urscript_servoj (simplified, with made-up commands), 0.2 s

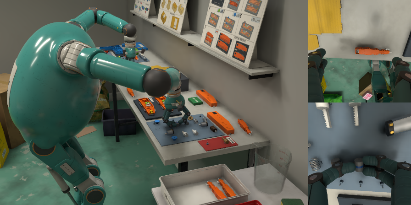R joints 78 71 -71 118 71 -75 -112, 448 -228 5, 11 0 -99, -99 1 -11, 11, tips 0 -15 129, 12 13 130, -12 12 131. L joints 88 90 -70 133 -88 80 -26, 368 273 106, -1 0 -100, 0 -100 0, 126, tips 0 75 145, 12 -74 147, -12 -74 147. Torso joints 430. Base. Camera -22 -1415 661, 27 88 -39, 95 -30 -2
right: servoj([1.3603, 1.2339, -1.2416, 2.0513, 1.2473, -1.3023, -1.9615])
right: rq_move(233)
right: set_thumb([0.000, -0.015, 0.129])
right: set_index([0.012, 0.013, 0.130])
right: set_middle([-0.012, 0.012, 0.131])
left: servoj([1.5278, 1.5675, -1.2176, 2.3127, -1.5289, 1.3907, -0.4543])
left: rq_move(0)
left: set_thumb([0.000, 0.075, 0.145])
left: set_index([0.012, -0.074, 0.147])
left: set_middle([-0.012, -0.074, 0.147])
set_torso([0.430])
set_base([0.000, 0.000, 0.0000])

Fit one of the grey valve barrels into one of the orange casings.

right: servoj([1.3625, 1.2355, -1.2399, 2.0532, 1.2505, -1.3046, -1.9616])
right: rq_move(255)
right: set_thumb([0.000, -0.013, 0.128])
right: set_index([0.012, 0.011, 0.129])
right: set_middle([-0.012, 0.009, 0.130])
